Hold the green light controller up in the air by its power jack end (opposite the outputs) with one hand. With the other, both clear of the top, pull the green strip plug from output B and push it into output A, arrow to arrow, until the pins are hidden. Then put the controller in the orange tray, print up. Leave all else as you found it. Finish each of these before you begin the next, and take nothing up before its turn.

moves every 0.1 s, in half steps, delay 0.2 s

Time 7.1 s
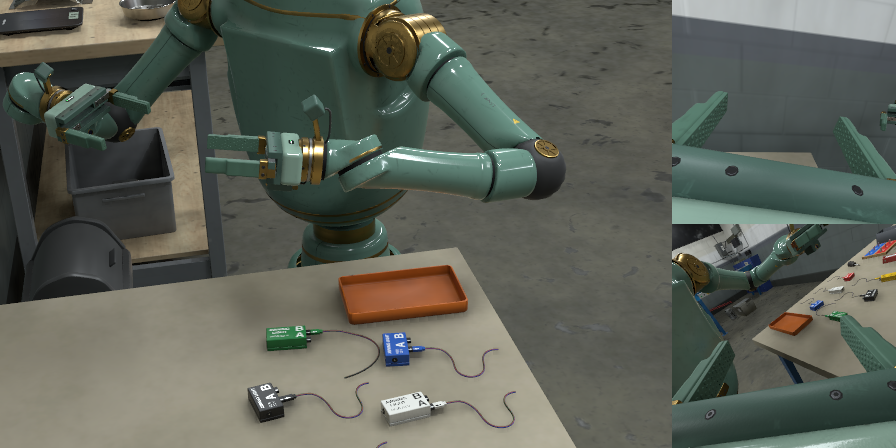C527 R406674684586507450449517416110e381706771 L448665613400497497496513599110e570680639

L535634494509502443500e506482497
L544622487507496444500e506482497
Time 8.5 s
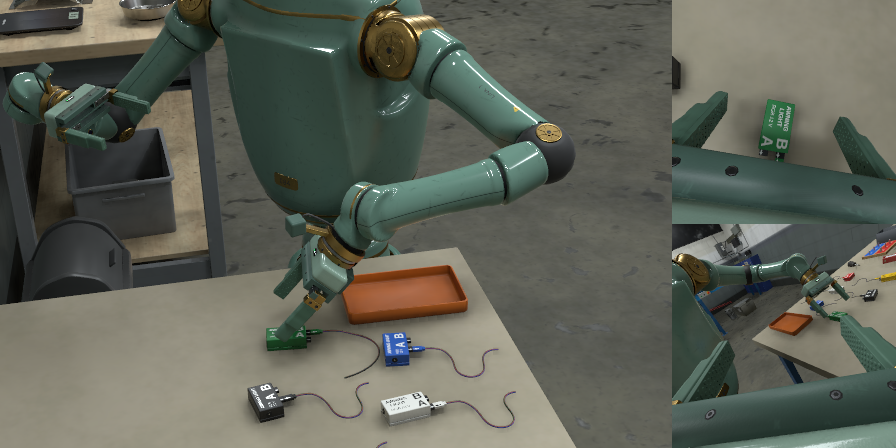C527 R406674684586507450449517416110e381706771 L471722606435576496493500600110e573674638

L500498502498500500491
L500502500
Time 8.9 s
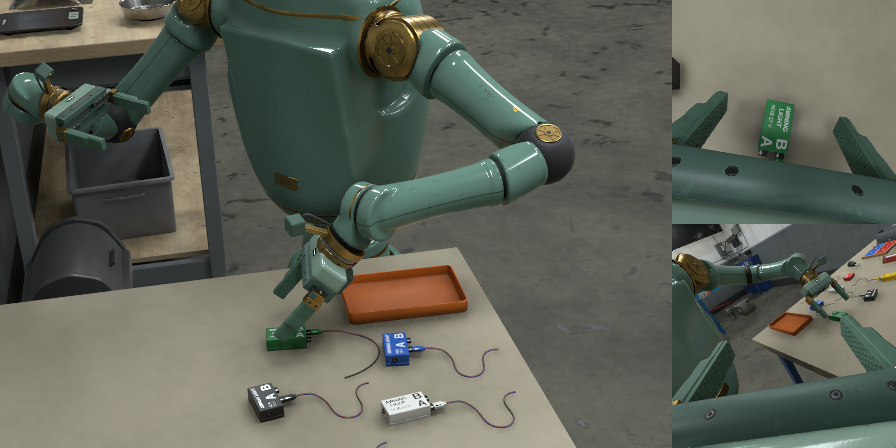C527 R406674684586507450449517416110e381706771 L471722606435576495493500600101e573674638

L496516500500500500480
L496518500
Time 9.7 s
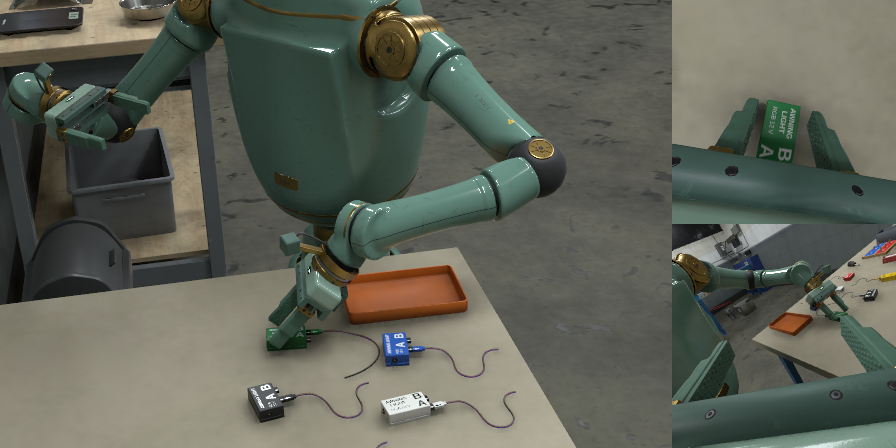C527 R406674684586507450449517416110e381706771 L468731606435576495493500600052e569681638

L500500500500500500497
hold
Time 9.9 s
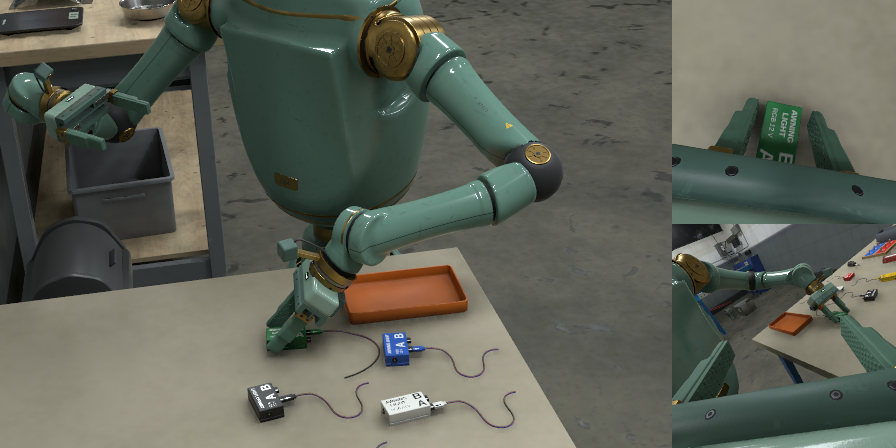C527 R406674684586507450449517416110e381706771 L467732606435576495493500600052e568682638

hold
L502498500500500500460
L502498502500500500460
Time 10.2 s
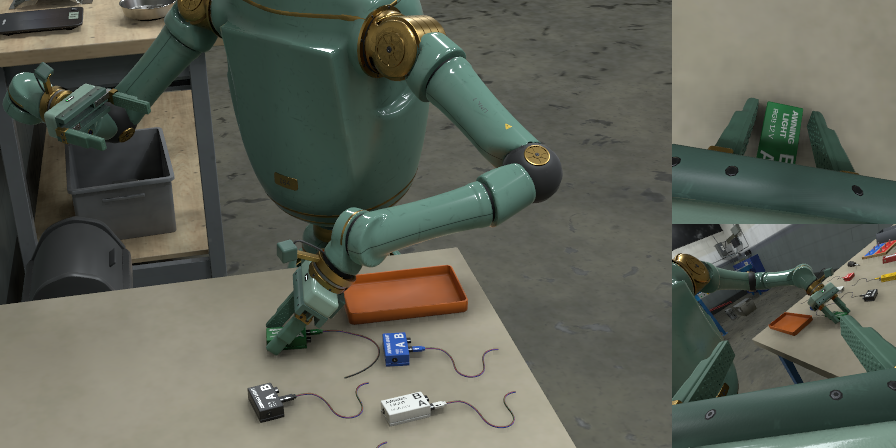C527 R406674684586507450449517416110e381706771 L467732606435576495493500600052e568682638

L500500502500500500460
L500500500500500500490
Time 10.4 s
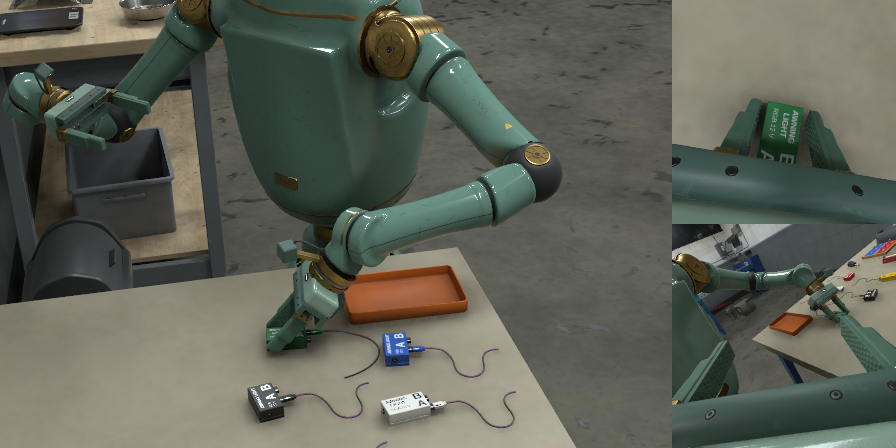C527 R406674684586507450449517416110e381706771 L468732606435576495493500600034e569682638

L500500500500500500490
L500500500500500502490
hold
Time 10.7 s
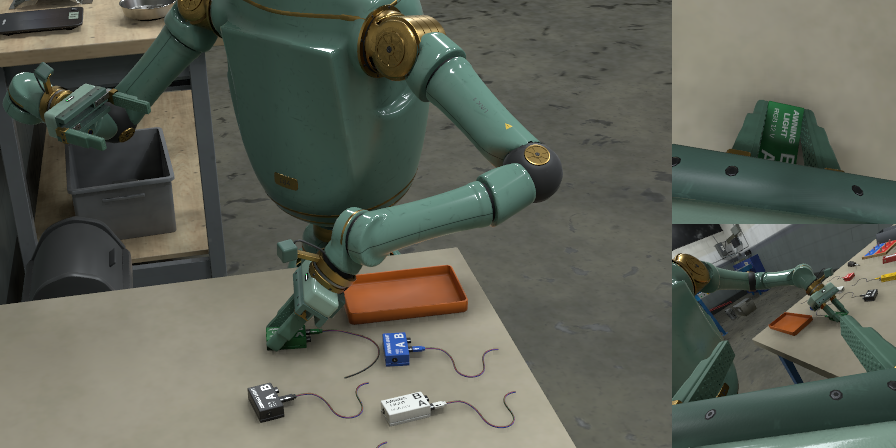C527 R406674684586507450449517416110e381706771 L468732606435576495493500600034e569682638

L500500500500500500500
hold
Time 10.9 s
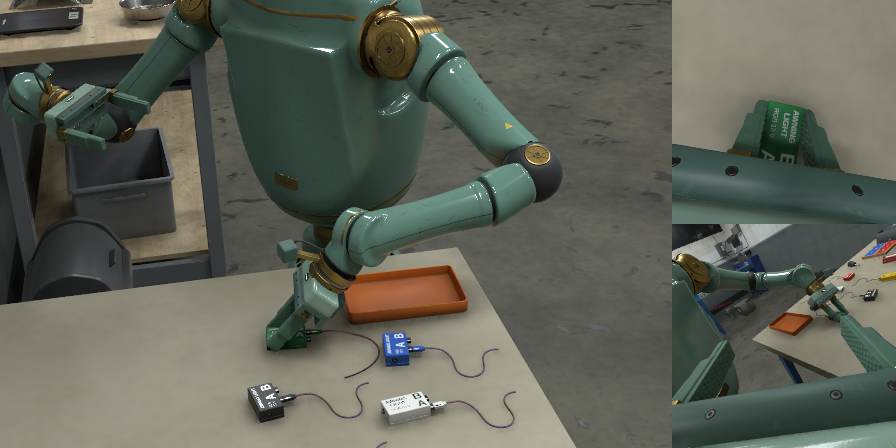C527 R406674684586507450449517416110e381706771 L467732606434575495493500600034e569682638

hold
hold
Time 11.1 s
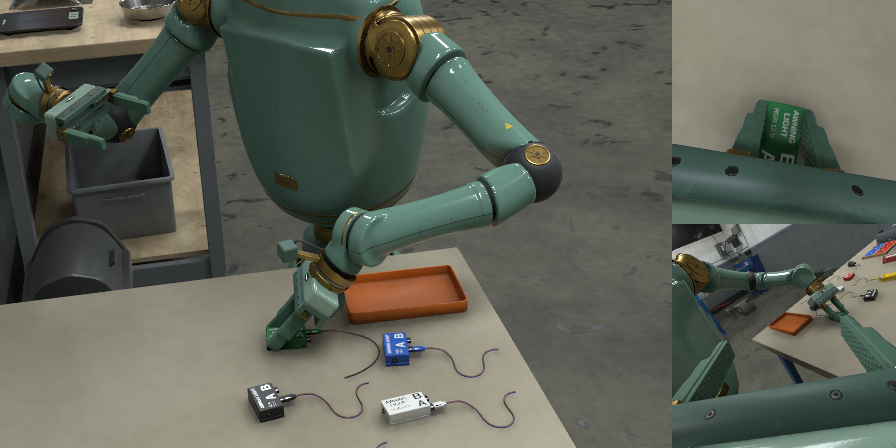C527 R406674684586507450449517416110e381706771 L467732606435576495492500600034e569682638

R502498496500502502492 L500492500
R507498491500502504467 L500480500
R512498481499504508500 L500458500504496500500
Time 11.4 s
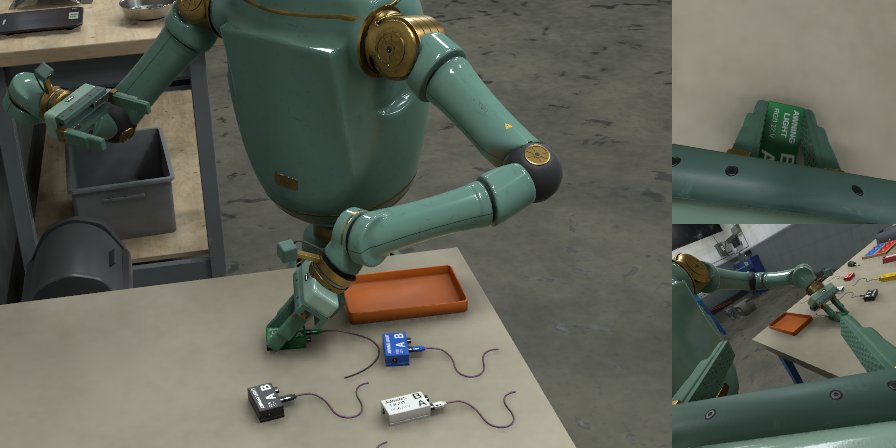C527 R406674684586507449449517416102e381706771 L467732606435576495492500600034e569681638

R518498472499506512469 L498438500508492501500
R522498464500508516500 L494418499512486501500
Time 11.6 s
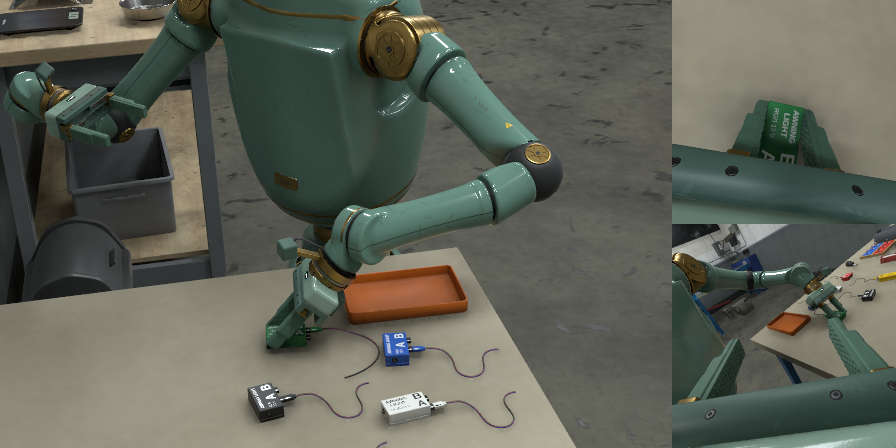C527 R407674683585508449448516416077e381706770 L467729606435576495492499600034e569680638

R525498461500510518481 L492402499516482500500
R525498461498510520500 L492396501520478500500
